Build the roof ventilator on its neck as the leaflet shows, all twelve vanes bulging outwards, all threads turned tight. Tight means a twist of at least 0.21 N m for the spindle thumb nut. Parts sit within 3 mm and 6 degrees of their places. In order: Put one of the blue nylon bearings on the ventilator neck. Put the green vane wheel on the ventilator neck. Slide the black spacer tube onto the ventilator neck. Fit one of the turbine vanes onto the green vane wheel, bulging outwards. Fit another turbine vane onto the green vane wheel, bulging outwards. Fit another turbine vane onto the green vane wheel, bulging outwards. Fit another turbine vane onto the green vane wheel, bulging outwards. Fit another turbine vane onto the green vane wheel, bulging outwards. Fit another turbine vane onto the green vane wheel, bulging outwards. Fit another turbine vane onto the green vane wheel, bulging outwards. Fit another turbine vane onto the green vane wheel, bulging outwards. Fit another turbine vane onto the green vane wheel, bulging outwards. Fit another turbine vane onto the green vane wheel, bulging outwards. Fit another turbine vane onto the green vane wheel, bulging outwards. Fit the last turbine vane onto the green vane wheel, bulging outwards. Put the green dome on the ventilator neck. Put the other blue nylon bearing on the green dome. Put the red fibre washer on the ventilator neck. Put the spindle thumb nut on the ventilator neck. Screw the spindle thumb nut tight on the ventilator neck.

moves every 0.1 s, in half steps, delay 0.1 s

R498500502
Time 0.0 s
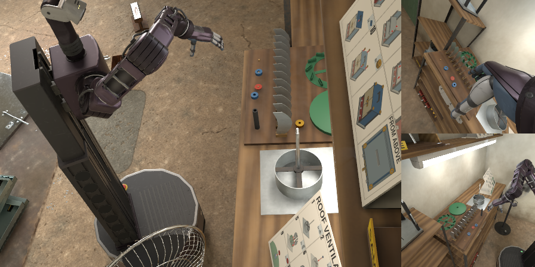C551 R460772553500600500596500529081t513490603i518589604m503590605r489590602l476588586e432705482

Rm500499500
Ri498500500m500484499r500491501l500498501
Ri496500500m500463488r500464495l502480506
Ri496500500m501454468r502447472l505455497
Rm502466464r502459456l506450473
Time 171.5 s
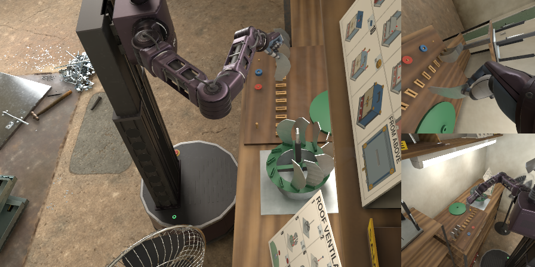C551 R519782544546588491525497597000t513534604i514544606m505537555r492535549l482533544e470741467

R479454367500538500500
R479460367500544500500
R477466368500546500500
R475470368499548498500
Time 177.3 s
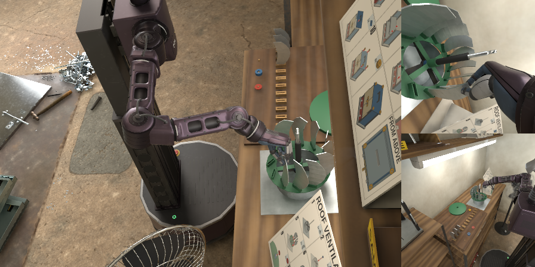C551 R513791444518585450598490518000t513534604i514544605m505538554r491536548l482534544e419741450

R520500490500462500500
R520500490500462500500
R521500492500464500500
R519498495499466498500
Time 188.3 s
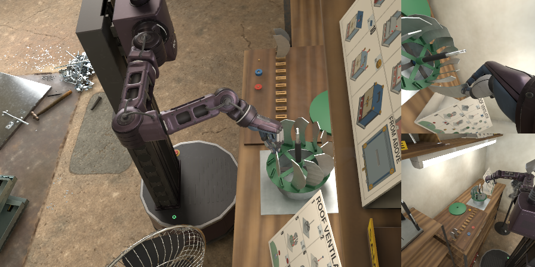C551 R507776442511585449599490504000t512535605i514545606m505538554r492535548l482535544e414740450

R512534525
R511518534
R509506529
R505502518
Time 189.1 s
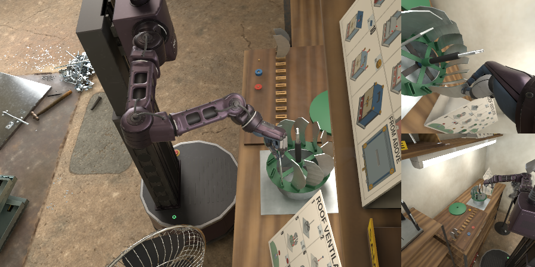C551 R509785445508585448599490498000t512535605i514545606m505538554r492535548l482535544e418741450

hold
R500502500500496500500
R500504500500492500500
R499506498500488500500
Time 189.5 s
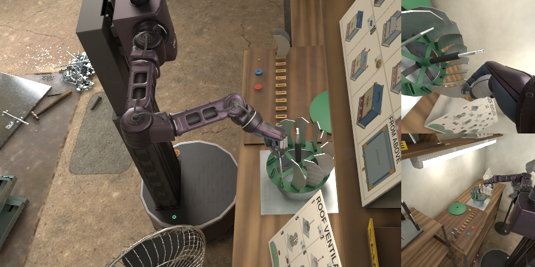C551 R509785445509585448599489500000t512535605i514545606m505538554r492535548l482535544e418741450

R500506500498488501500
R500506500
R501506502
R501508502
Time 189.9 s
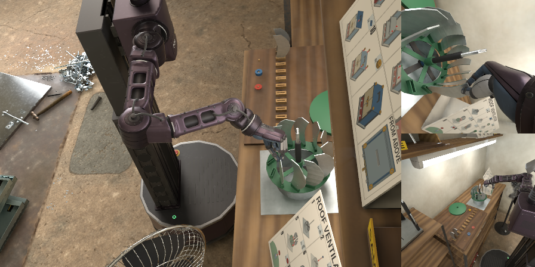C551 R509786445512585449599490506000t512535605i514545606m505538554r492535548l482535544e417740450

R501508502
R501510502
R501512504
R501512504
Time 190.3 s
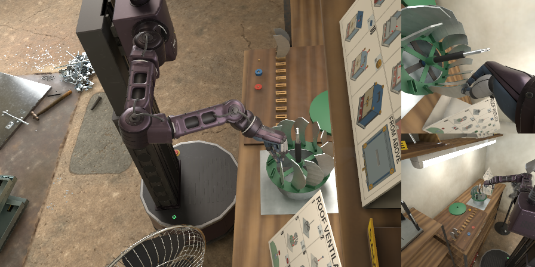C551 R510788445512585449599490506000t512535605i514545606m505538554r492535548l482535544e417740450

R501512504498500501500
R500510504
R500508504498500501500
R501504504498500501500
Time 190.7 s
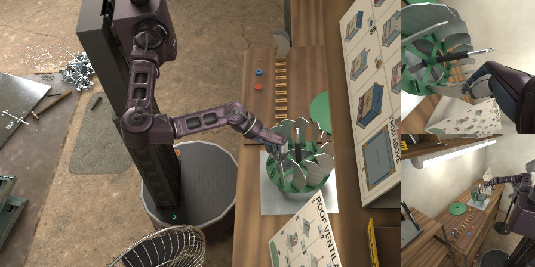C551 R510790445511585448599490506000t512535605i514545606m505538554r492535548l482535544e418741450

R501502504
Rt502509497i501492498
hold
hold
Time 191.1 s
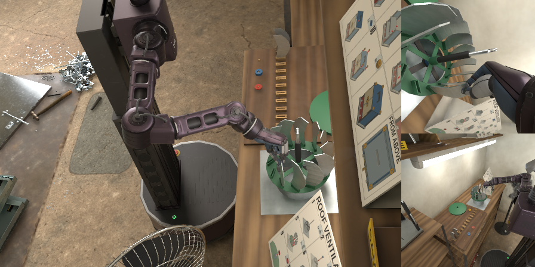C551 R510791445511584447599491506000t512535604i514545606m505537554r492535548l482535544e418741450

hold
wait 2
R505498502500498500500
R511498500500494500500
R516498498500486500500
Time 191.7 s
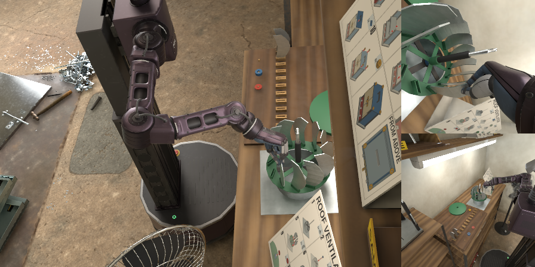C551 R510791445511584448599491506000t512535605i514545606m505537554r492535548l482535544e419741450

R517500494500480500500
R516500492500472500500
R517500489500468500500
R518500491500464500500
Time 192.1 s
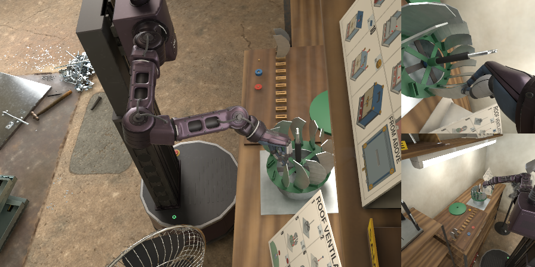C551 R513791444517584449598491518000t512535605i514544606m505537554r492535548l482535544e419741450

R518498491500464500500
R519498493500464500500
R519498493499468498500
R516500496500474500500
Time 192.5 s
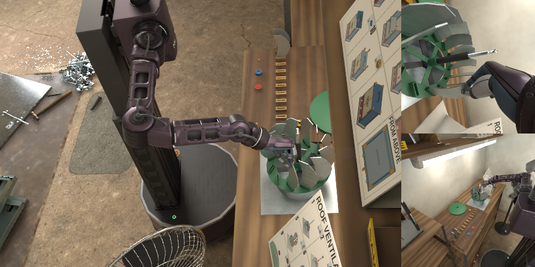C551 R517791442528585455591491540000t512534605i514544606m505537554r492535548l482535544e419740450

R510500498498480501500
R504498500
Rt502507498i501495498
Rt500502499i500498499
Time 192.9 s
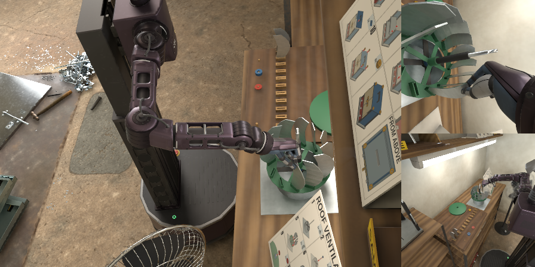C551 R520791441534584459585491553000t512535605i514544606m505537554r492535548l482535544e421740450

Rt500499500i500501500
Rt500498500i499504501
Rt500497500i499507501
Rt501491499i499513499m500499504r500500502l500500501
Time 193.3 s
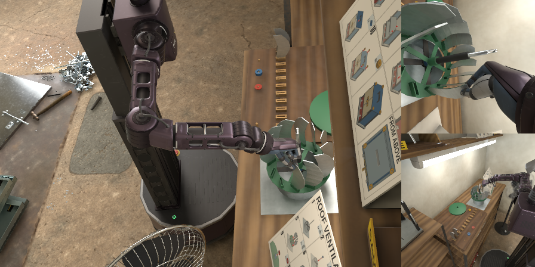C551 R519791441534584459585491553000t512531605i514544606m505537554r492535548l482535544e421740450

Rt501494499i499510499m500500505l501498503
Ri499505499r500499505l500499503
Ri500501500m500501503
Rm500500502r500499504l500500501
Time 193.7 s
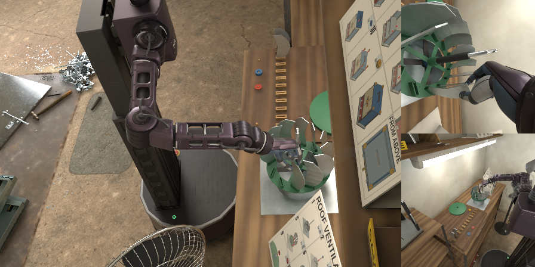C551 R519791441534584459585491553008t513525604i513554605m505537558r492535551l482534546e421740450

Rl500500501
Rm500500502l500500501
Rl501499503
Rm500500501
Rm500499501l500500501
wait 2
R501482502
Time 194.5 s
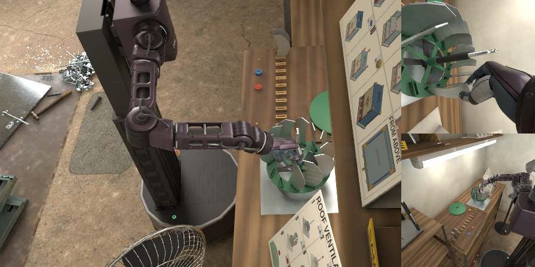C551 R519791441534584459585491553008t513525604i513554606m506536562r492534555l482533550e421740450

R498466507500498500500i500501500
R492460523501494497500l500499501
R482466543503488497500
R472470573505478496500
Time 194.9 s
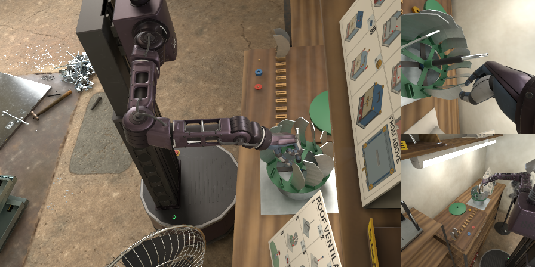C551 R519785443536584460583490555008t513525604i513555606m506536562r492534555l482533550e420740450

R469470598505472496500
R475476623505470496500
R487484634504474499500
R499490642504476499500
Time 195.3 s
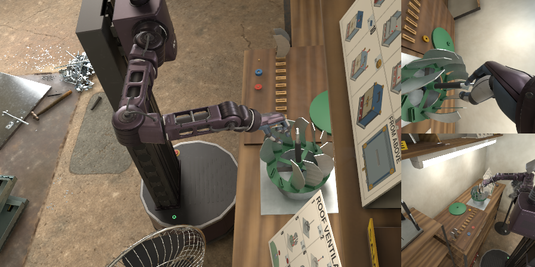C551 R514780462544584469573487568008t513525604i513555606m506536562r492534555l482532550e414738450

R506496643504480500500
R510498642504482500500
R514500636505484502500
R515500627503484501500
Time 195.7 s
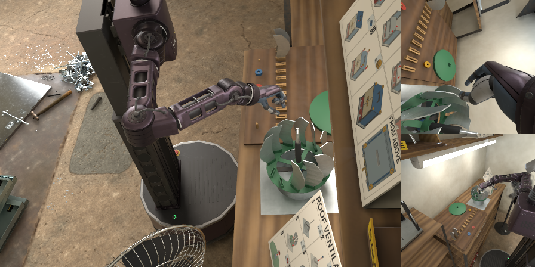C551 R515779488548585477563485576008t513525604i513555606m506536562r492534555l482532550e420739450

R514500615503486501500
R511500601503488501500
R512502598503490501500e576512514
R513504605501488502500e588512524
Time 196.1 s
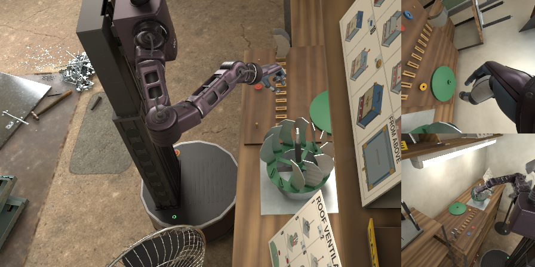C551 R517780509549586483557484581008t513525604i513555606m506536562r492534555l482532550e435743451

R515506621501486502500e606510536
R516510631501484502500e612520547
R517510637501484502500e618522562
R513514639499482503500e614528574
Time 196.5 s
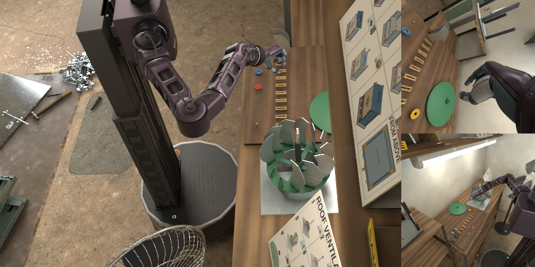C551 R520781532549586488549485586008t513525604i513555606m506536562r492534555l482532550e454745457

R510518638497482503500e610522584
R508524636496480501500
R508530636494478500500
R506536637492476501500
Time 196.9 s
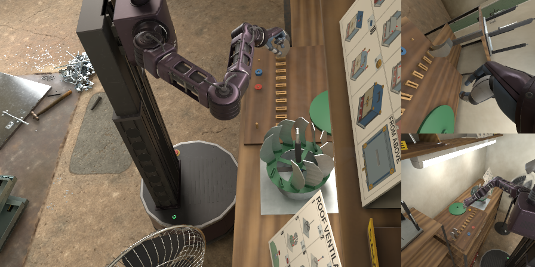C551 R523785558549587492539487591008t513525604i513555606m506536562r492534555l482532550e476750473

R503542634490474502500
R499548631487472501500
R497550626489472500500e546514609
R497548608489476500500e534512598
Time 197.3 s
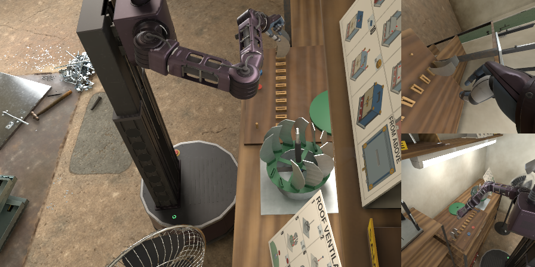C551 R524794584549587493522495597008t513525604i513555606m506536562r492534555l482532550e490755495

R497542587491480499500
R497534555494488500500
R498526529497492499500
R497516510
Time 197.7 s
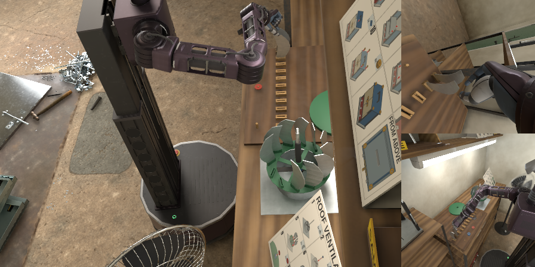C551 R523801599549587494511500599008t513525604i513555606m506536562r492534555l482532550e495758511

R497508503
hold
hold
R498500501
hold
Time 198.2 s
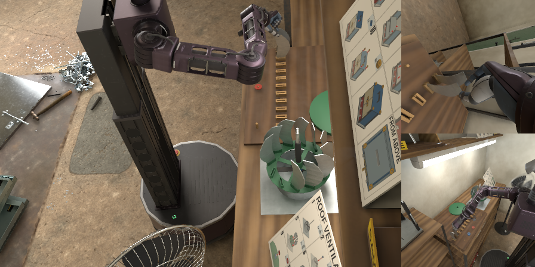C551 R523803600550587495510500600008t513525604i513555606m506536562r492534555l482532550e495759513

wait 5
R498512501
R497526499t499504501i500494500
R497534499
R498530501t500505500i501494500
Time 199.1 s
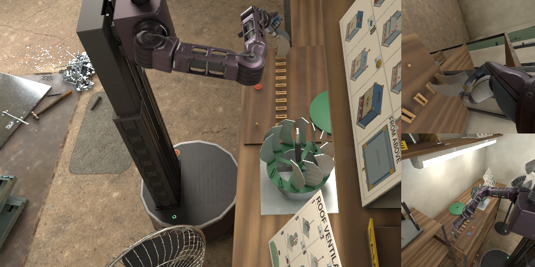C551 R523805599550587495510500600007t513525604i513554606m506536562r492534555l482532550e495760512

R498518501t500506500i501494500
Rt500506500i500494500
Rt500506500i500494499
Rt501504499i501495499
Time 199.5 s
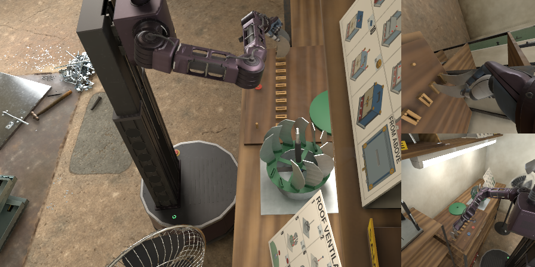C551 R523810599550587495510500600000t512532605i514546606m506536562r492534555l482532550e494763512

Rt501508497i501492497m500500498r500500499l501501498
Rt501509496i501492497m500500497r500500497
Rt501510497i502491497l501500498
Rm500500497r500500498l500500498
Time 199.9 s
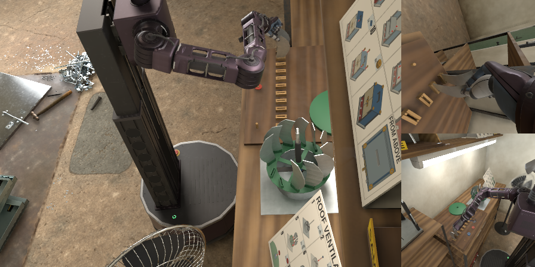C551 R523810599550587495510500600000t513534605i514544606m506536560r492534554l482533549e494763512

Rr500500498l500500498
Rm500500497r500500498l500500498
hold
Rm500500498r500501498l500500498
hold
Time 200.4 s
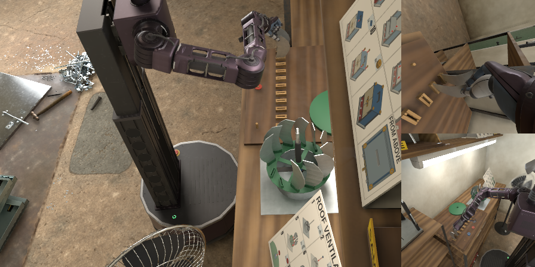C551 R523809599550587495510500600000t513534605i515544606m506537556r492534550l482533546e494763512

R499490503
R499474503m500501499r499501499l500501499
R499456492500502500500
R496448474500504500500
R496440446500506500500
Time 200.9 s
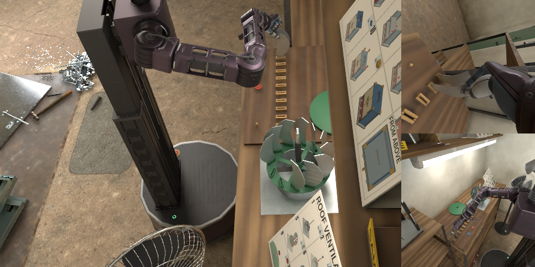C551 R523805599550587495510500599000t513534605i515544606m506537555r491535549l482534544e494761512

R495432420500508500500e488448423
R494420402500512500500
R492416391500514500500
R491418388500514500500
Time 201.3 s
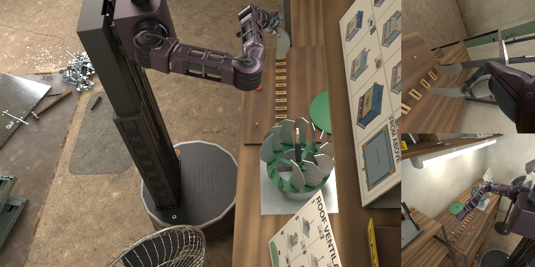C551 R523793585549587493515500599000t513534605i515544606m506537555r491535549l482534544e492752499

R492424385500516500500
R491430381500522500500
R492438379499526498500
R490444375499530498500t502510497
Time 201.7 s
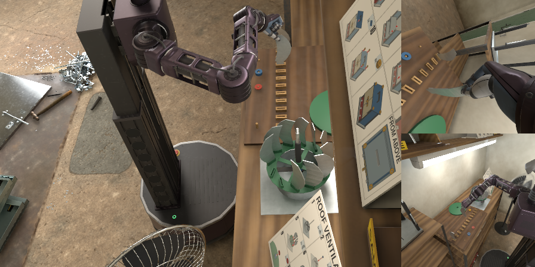C551 R521778563549587488526499597000t513534605i515544606m506537555r491535549l482534544e482743480

R490448373499532498500e410470417
R489454371499534498500e404474423
R491458371500536496500
R491462371500536496500
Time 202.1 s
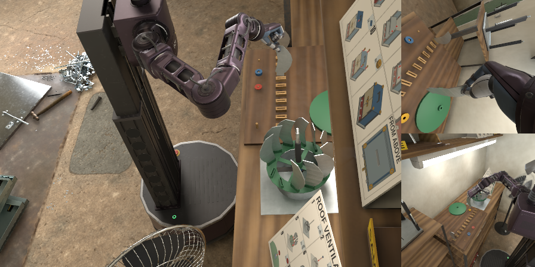C551 R520768537547586479545498589000t513534605i515544606m506537555r491535549l482534544e466738464

R489466371499538496500
R488468376499538498500
R491472388499534498500
R495476397499532498500t503510496
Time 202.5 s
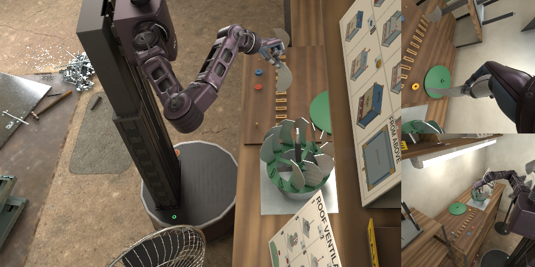C551 R518761512542585468565496576000t513534605i515544606m506537555r491535549l482534544e448737455

R494480406499530498500
R493482400499532498500
R491484388499536496500
R491486371499540496500
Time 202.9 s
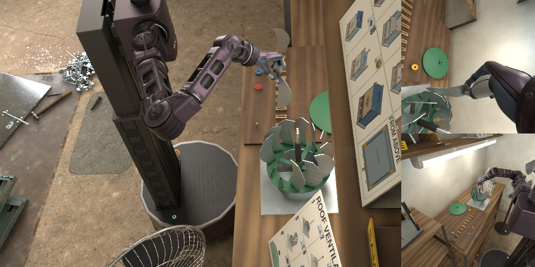C551 R516757492536585460579495561000t513534605i515544606m506537555r491535549l482534544e436738451

R489488367500542496500
R491496366500544496500
R490504364500544496500
R490524373500542496500
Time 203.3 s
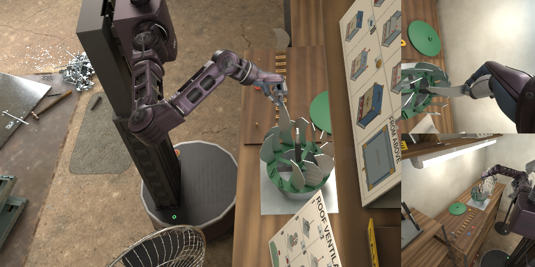C551 R514755466526584452593492537000t513534605i515544606m506537555r491535549l482534544e425739450

R490544380501540497500
R490570401501536497500
R491594426502528499500
R492604452501520497500
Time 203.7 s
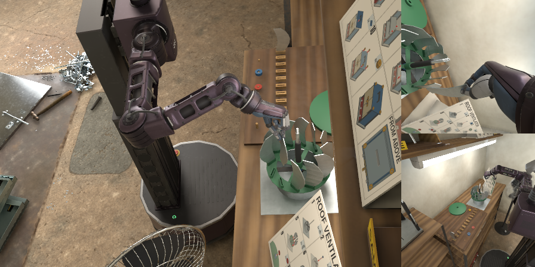C551 R512763442514584448599490511000t513534605i515544606m506537555r491535549l482534544e418740450

R494598472502516499500
R494576500502512499500
R494548534
R495524553
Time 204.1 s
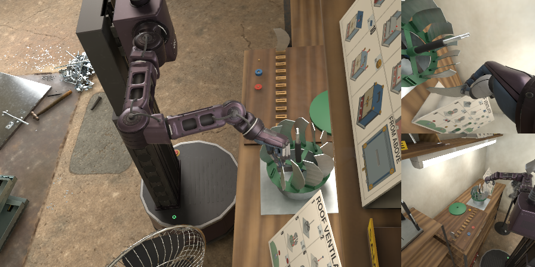C551 R510781435509585448599489499000t513534605i515544606m506537555r491535549l482534544e417740450

R497510553
R498502539
R499500524500502500500
hold
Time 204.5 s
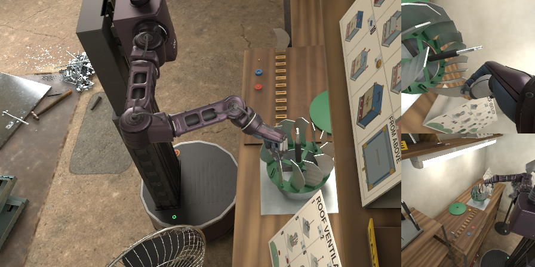C551 R509784444508585448599489498000t513534605i515544606m506537555r491535549l482534544e418741450

R500500506
hold
hold
hold
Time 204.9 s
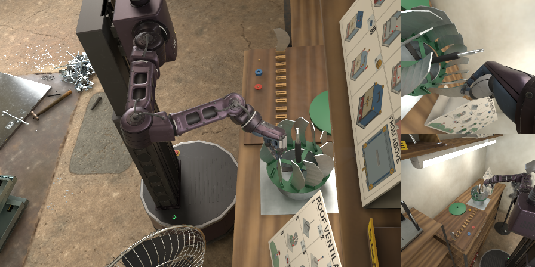C551 R509785445508585448599489497000t513534605i515544606m506537555r491535549l482534544e418741450

hold
hold
R501498502
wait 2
R506504500
R510508498500502500500
R510508498
